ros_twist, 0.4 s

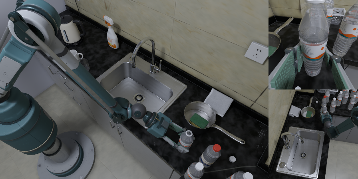R 547 -856 888, 23 -87 -42, -97 -26 0, 58. Camera 152 -939 1850, 40 44 -80, 68 -73 -7

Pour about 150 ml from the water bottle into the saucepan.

twist: {linear: {x: 0.007, y: 0.004, z: 0.062}, angular: {x: -0.03, y: 0.11, z: -0.02}}
gripper: {position: 0.052}
